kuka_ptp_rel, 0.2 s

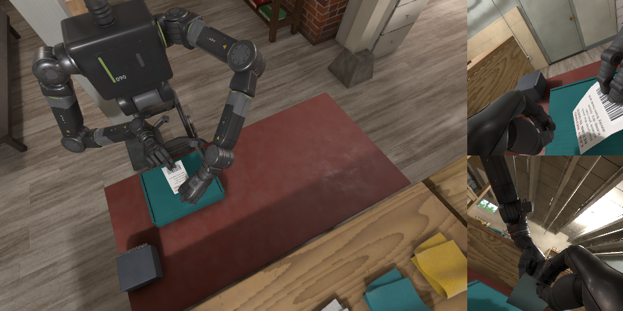R joints 7 23 -63 122 -71 -57 83, 389 -1 154, 82 22 -52, 54 1 84, 0, tips 15 41 123, 24 52 124, 7 53 125, -10 43 56, -22 42 51. L joints 97 25 -126 80 -20 27 119, 506 18 117, -11 -22 -97, -36 92 -17, 0, tips 16 -41 124, 24 -50 125, 6 -50 125, -10 -41 60, -21 -40 55. Torso joints 338. Base. Camera 853 83 932, -45 16 -88, 42 91 -5

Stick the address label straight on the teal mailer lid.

R: PTP_REL {A1 0.29, A2 -0.44, A3 0.38, A4 -0.87, A5 0.07, A6 0.02, A7 0.26}
R: GRIP(0.1)
